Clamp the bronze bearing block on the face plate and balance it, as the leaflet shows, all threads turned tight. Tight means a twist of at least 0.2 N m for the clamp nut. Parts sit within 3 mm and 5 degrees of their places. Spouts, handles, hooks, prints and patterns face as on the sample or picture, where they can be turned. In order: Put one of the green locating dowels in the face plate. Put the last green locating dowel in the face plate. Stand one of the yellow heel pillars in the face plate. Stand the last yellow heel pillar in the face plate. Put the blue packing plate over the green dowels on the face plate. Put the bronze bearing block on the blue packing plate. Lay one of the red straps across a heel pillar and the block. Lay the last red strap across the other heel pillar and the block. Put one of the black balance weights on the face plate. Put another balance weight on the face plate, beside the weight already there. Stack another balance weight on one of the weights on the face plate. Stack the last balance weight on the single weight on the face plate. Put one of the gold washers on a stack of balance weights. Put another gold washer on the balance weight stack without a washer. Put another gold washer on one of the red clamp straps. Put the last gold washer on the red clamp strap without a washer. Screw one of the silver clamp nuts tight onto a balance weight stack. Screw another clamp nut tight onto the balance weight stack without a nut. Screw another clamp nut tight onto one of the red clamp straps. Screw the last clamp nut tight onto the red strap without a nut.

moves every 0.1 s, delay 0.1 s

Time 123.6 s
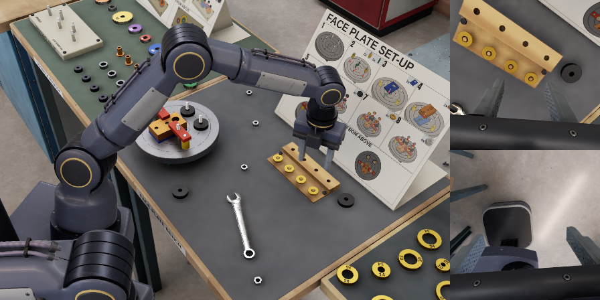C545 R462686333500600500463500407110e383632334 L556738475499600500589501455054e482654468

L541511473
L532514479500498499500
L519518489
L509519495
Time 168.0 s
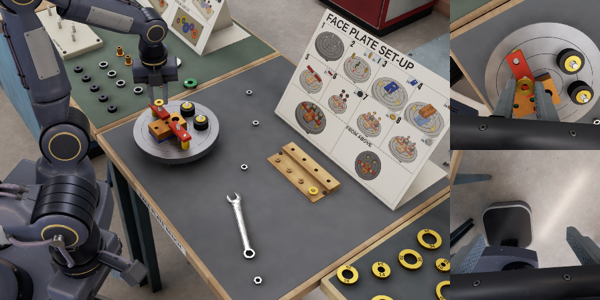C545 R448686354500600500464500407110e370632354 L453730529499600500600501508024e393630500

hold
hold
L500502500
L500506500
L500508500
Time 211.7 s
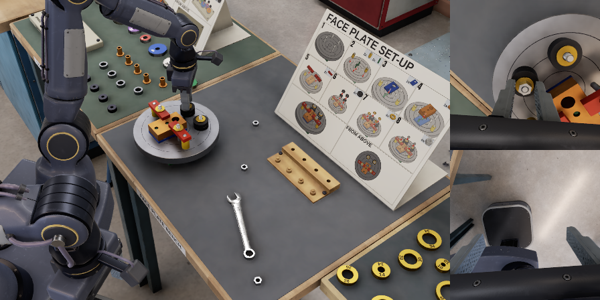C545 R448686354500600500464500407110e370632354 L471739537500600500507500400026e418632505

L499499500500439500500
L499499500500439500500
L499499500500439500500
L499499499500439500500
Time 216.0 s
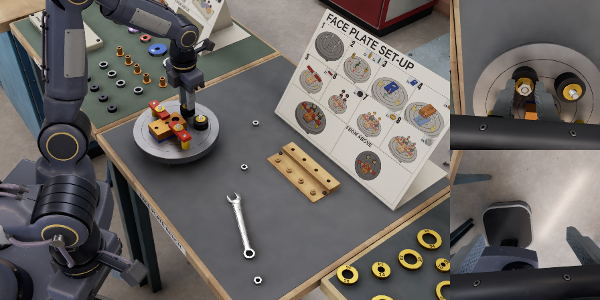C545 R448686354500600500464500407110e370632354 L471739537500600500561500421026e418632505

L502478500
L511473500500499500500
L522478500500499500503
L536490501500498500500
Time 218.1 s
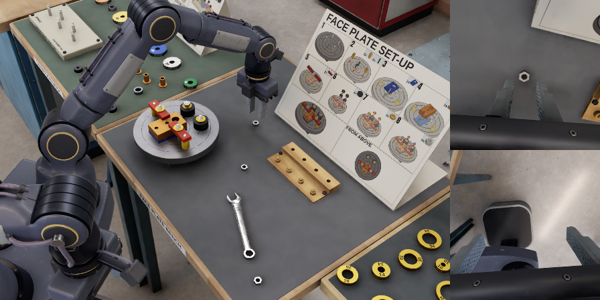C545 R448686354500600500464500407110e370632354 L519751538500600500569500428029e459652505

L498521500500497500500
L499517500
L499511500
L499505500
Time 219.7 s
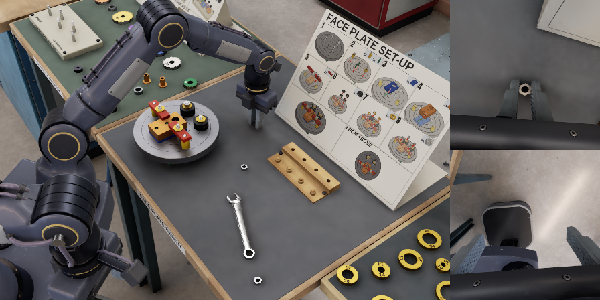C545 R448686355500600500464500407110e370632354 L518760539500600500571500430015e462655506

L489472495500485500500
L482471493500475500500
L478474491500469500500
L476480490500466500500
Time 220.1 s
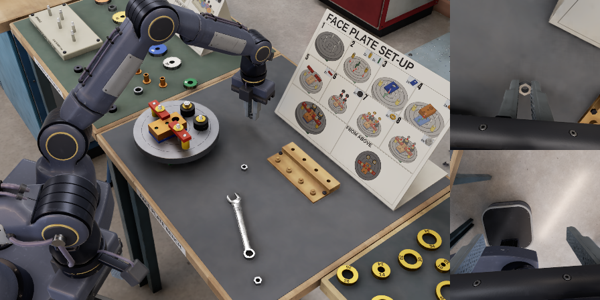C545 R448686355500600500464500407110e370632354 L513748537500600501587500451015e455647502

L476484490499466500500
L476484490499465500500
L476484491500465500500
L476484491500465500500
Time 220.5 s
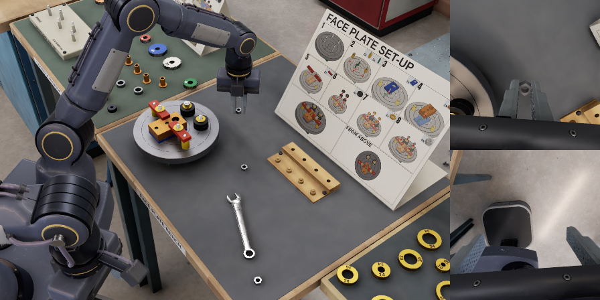C545 R448686354500600500464500407110e370632354 L504741532500600500600500500015e445640498

L476484490500465500500
L476484490500465501500
L476483490500464501500
L476484491500464500500
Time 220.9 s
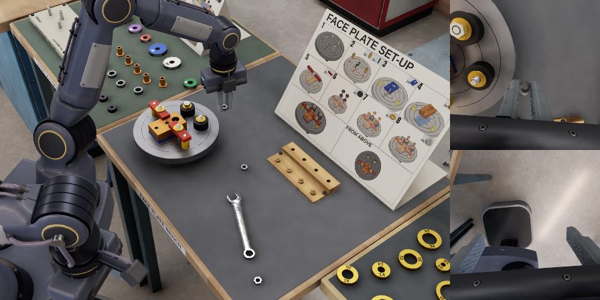C545 R448686354500600500464500407110e370632354 L495736529500600500590500543015e437635497

L476485491500465500500
L476487491500465500500
L478494491500468500500
L481504492500473500500
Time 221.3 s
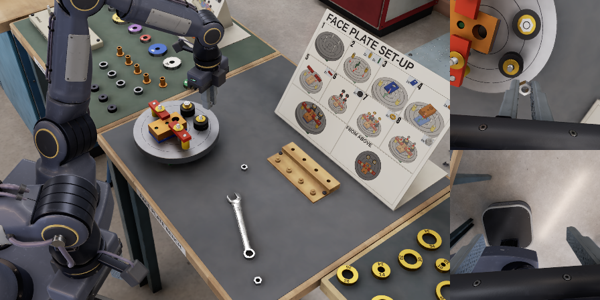C545 R448686354500600500464500407110e370632354 L484729525500600500553500585015e419631503

L487512495500482500500
L494516498500491500500
L498511500
L499504500
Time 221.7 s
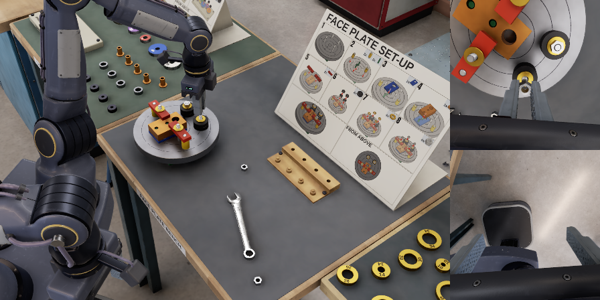C545 R448686354500600500464500407110e370632354 L480735523500600500532500595015e419631503

hold
hold
L499502500
L499505500
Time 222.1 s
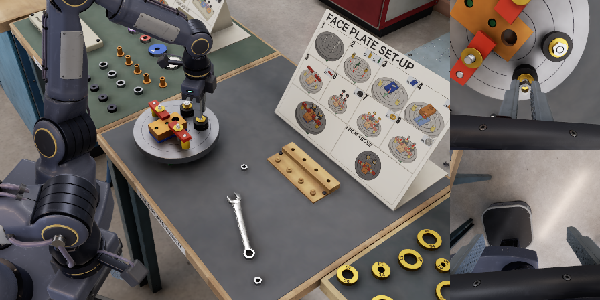C545 R448686354500600500464500407110e370632354 L480735523500600500532500595015e419631503

L499507500
L499507500
L499505500
hold
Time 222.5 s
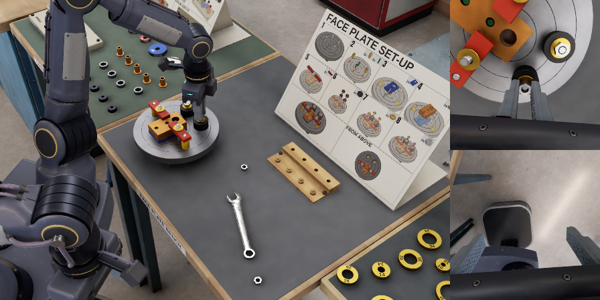C545 R448686354500600500464500407110e370632354 L480738523500600500533500595015e422631501

hold
L498501500500513500500
L498501500500528500500
L498501500500544500500
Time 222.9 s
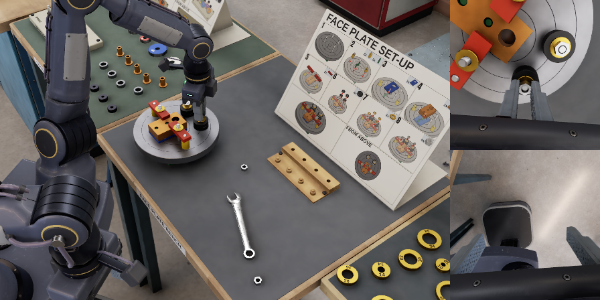C545 R448686354500600500464500407110e370632354 L480738523500600500539500592015e422631501

L498501500500555500500
L498501500500560501500
L498501500500562500500
L498501500500562500500
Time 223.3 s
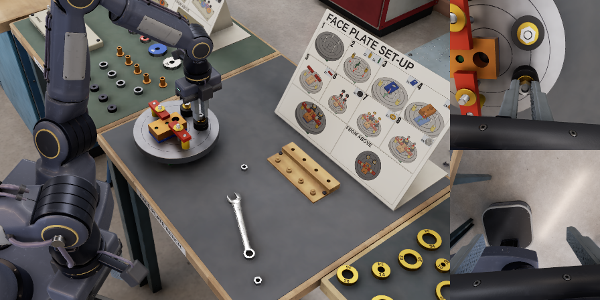C545 R448686354500600500464500407110e370632354 L480738523500600500590500544015e422632502

L498501500500561500500
L498501500500563500500
L498501500501562500500
L498500500500562500500
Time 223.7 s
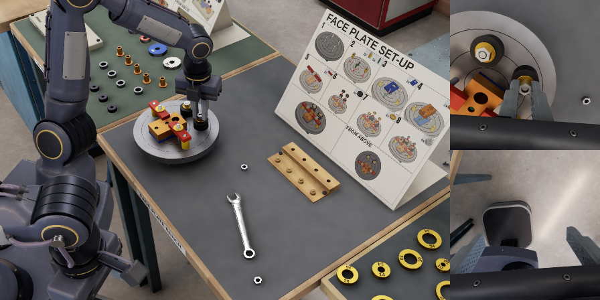C545 R448686354500600500464500407110e370632354 L480738523500600500590500457015e421632503

L498500500500562500500
L498500500501563500500
L499500500501562500500
L499500500500561500500
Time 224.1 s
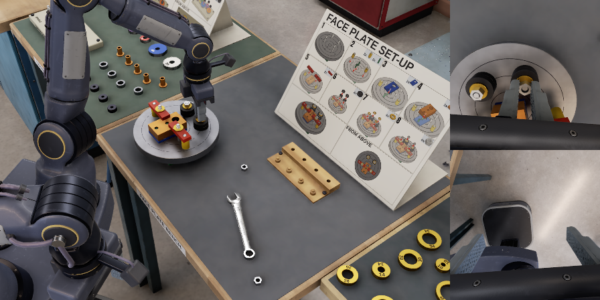C545 R448686354500600500464500407110e370632354 L480738523500600500523500403015e421632503

L499500500500562500500
L498500500501561500500
L498500500500562500500
L498500500500561500500
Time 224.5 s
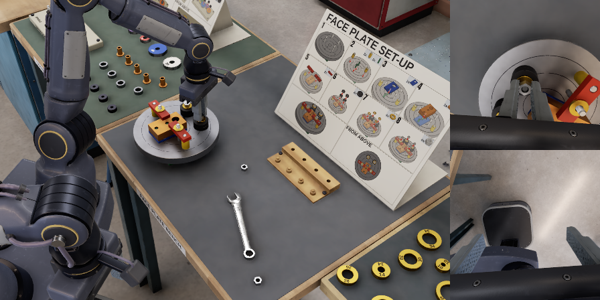C545 R448686354500600500464500407110e370632354 L480738523500600500430500428015e421632504

L498500500500561500500
L498500500500560500500
L498500500500562500500
L498500500500562500500
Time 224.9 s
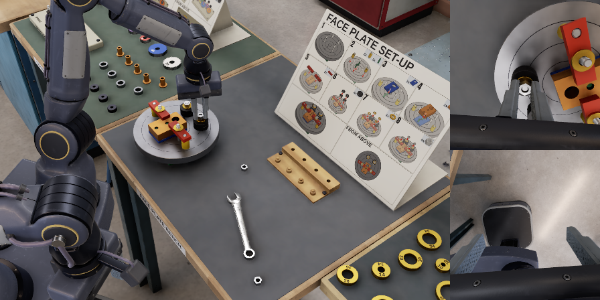C545 R448686354500600500464500407110e370632354 L480738523500600500400500508015e421632504

L498500500500560500500
L498500500500549500500
L498500500500537500500
L498500500500521500500
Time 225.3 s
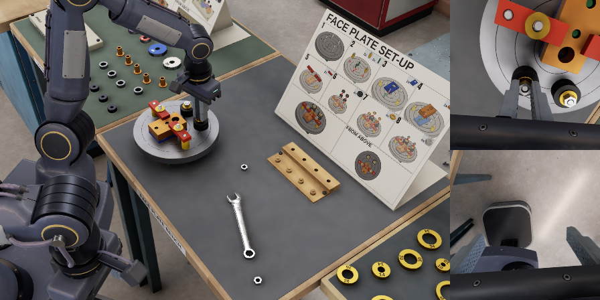C545 R448686354500600500464500407110e370632354 L480738523500600500430500572015e421632504

L498500500500507500500
hold
hold
L498500500500499500511
hold
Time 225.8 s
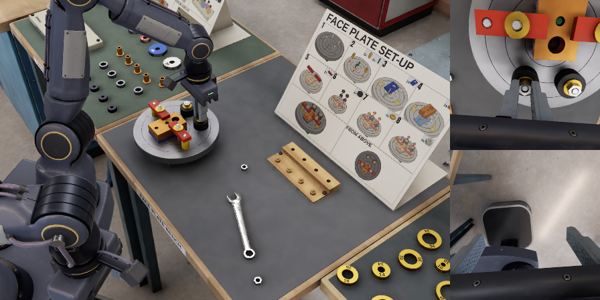C545 R448686354500600500464500407110e370632354 L480738523500600500445500584015e421632504

hold
hold
hold
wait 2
L500499500
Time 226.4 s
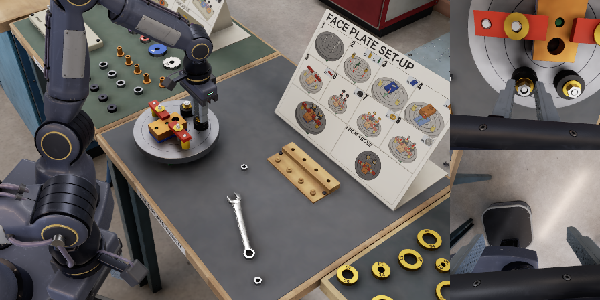C545 R448686354500600500464500407110e370632354 L480739523500600500445500583026e421632504

L500499500500494500500
L499499500500484500500
L499499500500469500500
L499499500500453500500
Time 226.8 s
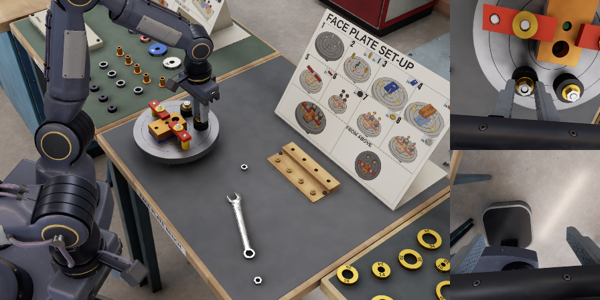C545 R448686354500600500464500407110e370632354 L480738523500600500427500569026e421632504

L499499500500442500500
L499499500500440500500
L499499500500439500500
L499499500501439500500
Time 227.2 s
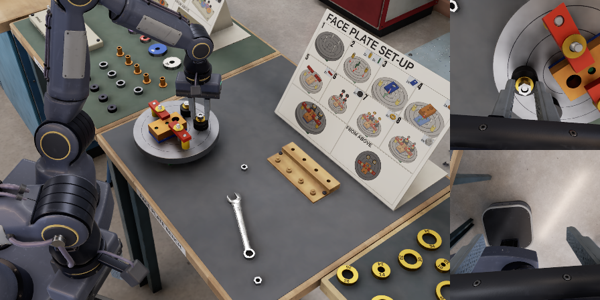C545 R448686354500600500464500407110e370632354 L480738523500600500401500490026e421632504

L499500500501440500500
L499500500500440499500
L498499500500440499500
L498499500500439500500
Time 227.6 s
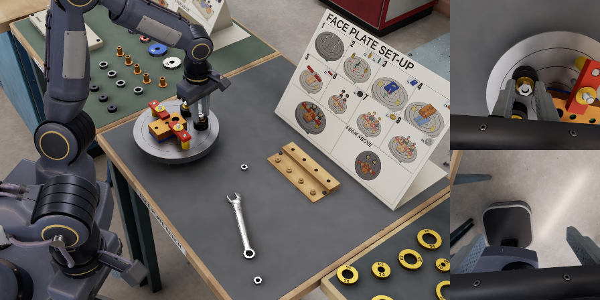C545 R448686354500600500464500407110e370632354 L480739523500600500435500424026e421632504

L499499500500439500500
L499499500500440500500
L499499500500440500500
L499500500500440500500e503499496
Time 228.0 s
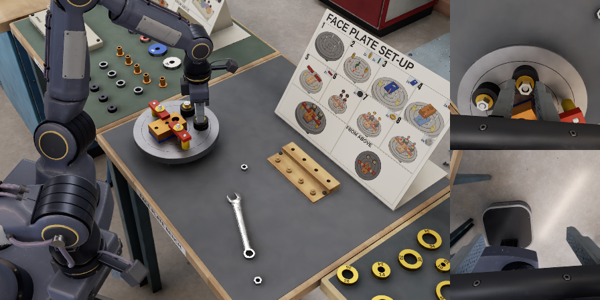C545 R448686354500600500464500407110e370632354 L480738523500600500528500404026e421632504

L499500499500439499500
L499499499500439499500
L498499501500440500500
L499499501500439500500
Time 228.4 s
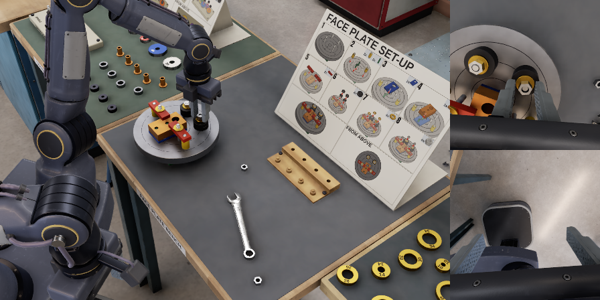C545 R448686354500600500464500407110e370632354 L480738523500600500592500460026e422632503

L499499500500439500500
L499499499500440499500
L499500500500439499500
L499500500500438500500
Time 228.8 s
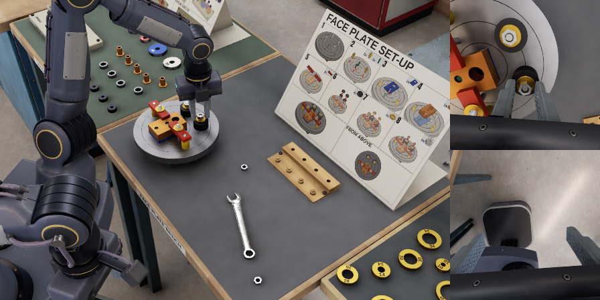C545 R448686354500600500464500407110e370632354 L480738523500600500589500545026e422632502

L499499500500445500500
L499499500500459499500e501499496
L498499500500475499474
L499499499500490500500
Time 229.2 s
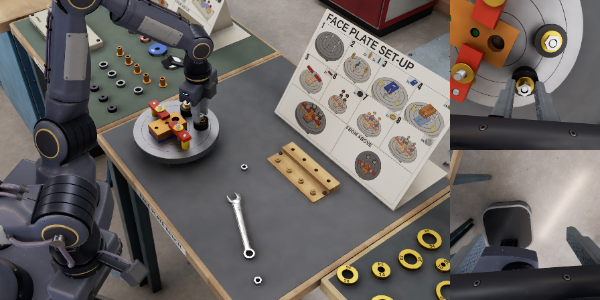C545 R448686354500600500464500407110e370632354 L480738523500600500547500588026e423631501

hold
L499499500500500500500
hold
hold
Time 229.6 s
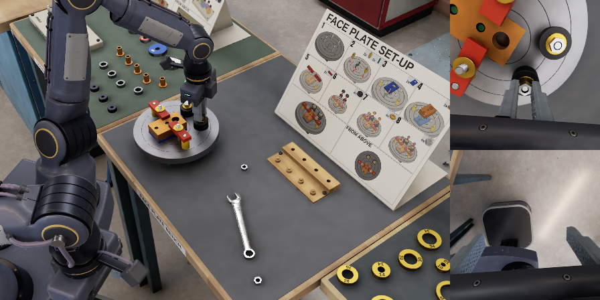C545 R448686354500600500464500407110e370632354 L480738523500600500545500589015e423631501

hold
hold
L499499500500506500500
L499499500500516500500
L499500500500531500500
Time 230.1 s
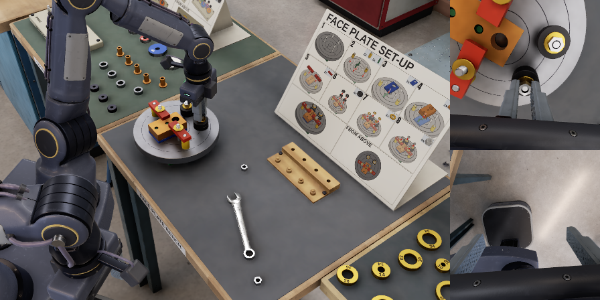C545 R448686354500600500464500407110e370632354 L480738523500600500550500587015e423631501

L499500500500547500500
L499500500500558500500
L498500500500560500500
L498500500500560500500
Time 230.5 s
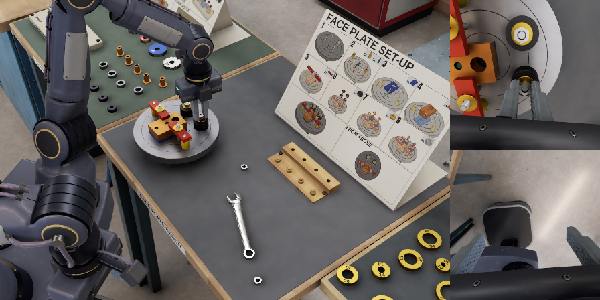C545 R448686354500600500464500407110e370632354 L480738523500600500597500525015e422632502

L498500500500561500500
L498500500500560500500
L498500500500562501500
L498500500500560501500
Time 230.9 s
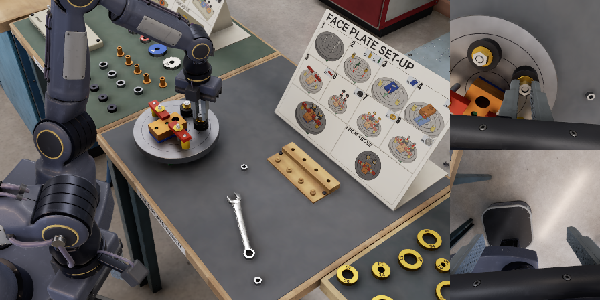C545 R448686354500600500464500407110e370632354 L480738523500600500580500440015e422632503

L498500500500560500500
L498500500500561500500
L498500500500560501500
L498500500500560500500
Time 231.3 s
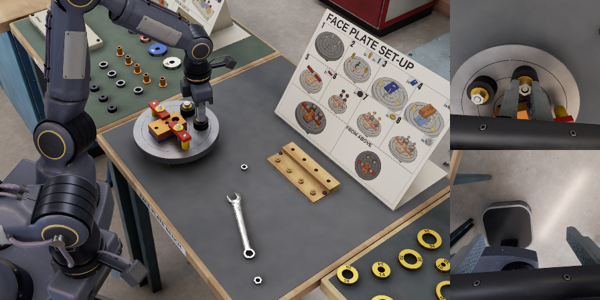C545 R448686354500600500464500407110e370632354 L480739523500600500516500401015e421632503

L498500500500560500500
L498500500501560500500
L498500500501561500500
L498500500500562500500
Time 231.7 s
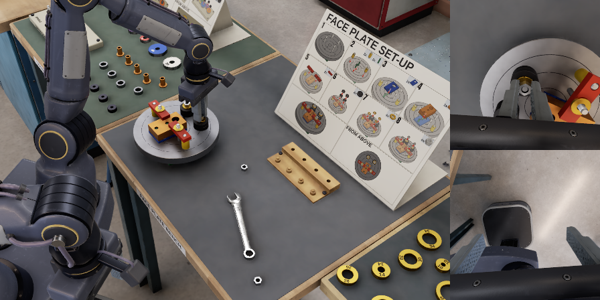C545 R448686354500600500464500407110e370632354 L480739523500600500435500424015e421632504

L498500500500561500500
L498500500501561500500
L498500500501560500500
L498500500500561500500
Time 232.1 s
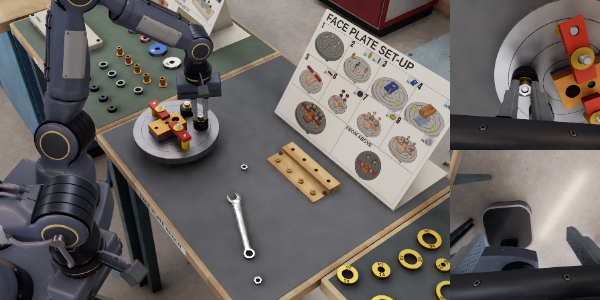C545 R448686354500600500464500407110e370632354 L480739523500600500401500513015e421632504

L498500500500561500500
L498500500500553500500
L499500500500542500500
L499499500500526500500
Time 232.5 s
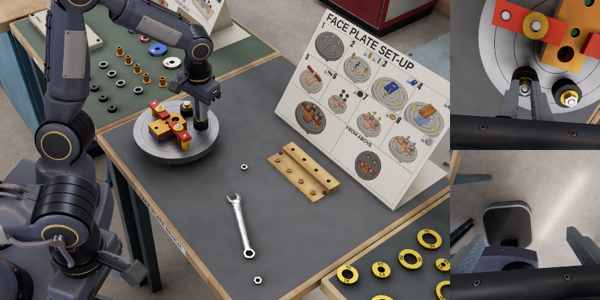C545 R448686354500600500464500407110e370632354 L480739523500600500432500573015e421632504

L499499500500511500500
hold
hold
L498499500500500500511
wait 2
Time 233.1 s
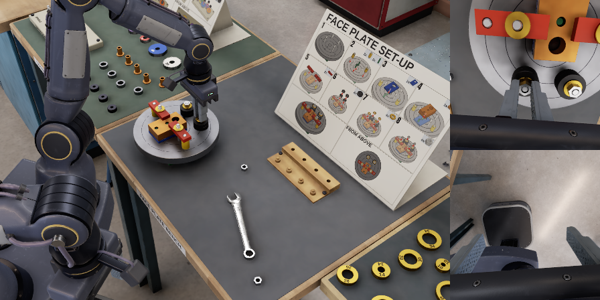C545 R448686354500600500464500407110e370632354 L480739523500600500445500583015e421632504

hold
hold
L500500500
L500500500500498500500
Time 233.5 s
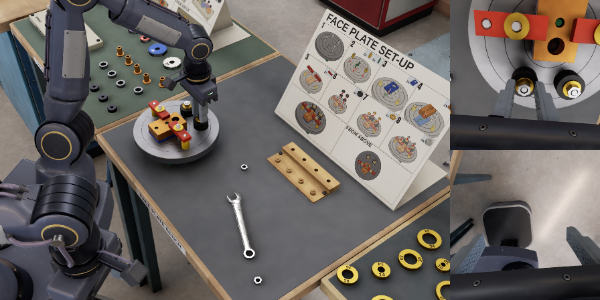C545 R448686354500600500464500407110e370632354 L480739523500600500445500583026e421632504

L499499500500489500500
L499499500500477500500
L499499500500461499500
L499499500501448499500
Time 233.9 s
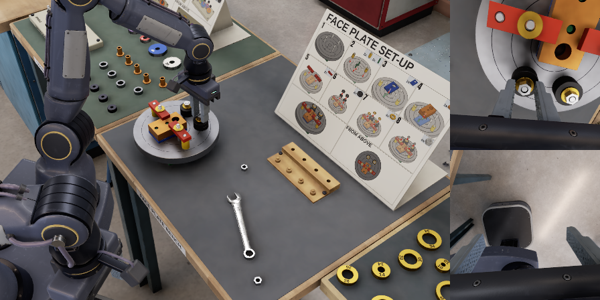C545 R448686354500600500464500407110e370632354 L480739523500600500427500568026e421632504

L498499500500441500500
L499500500500440500500
L499500500500439500500
L499499500500440500500
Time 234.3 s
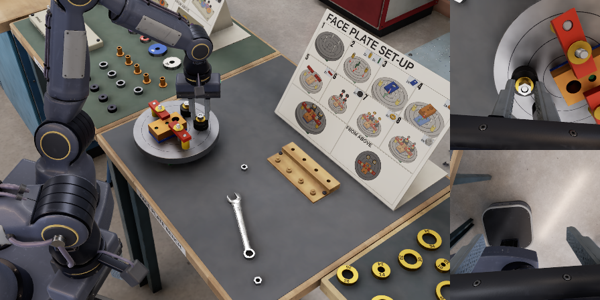C545 R448686354500600500464500407110e370632354 L480739523500600500400500491026e421632504

L498499500500439500500
L499499500500439500500
L499499500500438500500
L499499500500438500500
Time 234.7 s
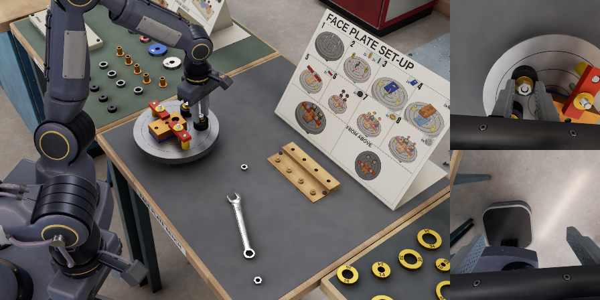C545 R448686354500600500464500407110e370632354 L480739523500600500454500411026e421632504

L499500500500440500500
L499500500500439500500
L499499500500440499500
L499499500500440499500e501499496
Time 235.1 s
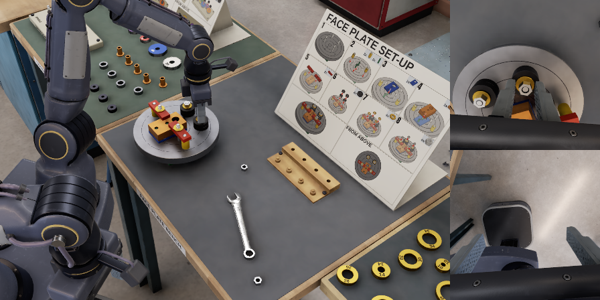C545 R448686354500600500464500407110e370632354 L480739523500600500528500404026e422632504

L498499500500439500500
L499499499500439500500
L499499500500440500500
L499500500500440500500
